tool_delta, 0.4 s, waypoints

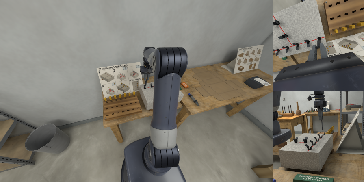R 84 493 588, -1 100 0, -96 -1 -27, 14. Base. Camera 699, 0 74 68, 100 0 0

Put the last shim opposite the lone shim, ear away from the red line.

R499501541499501504486 B500500500
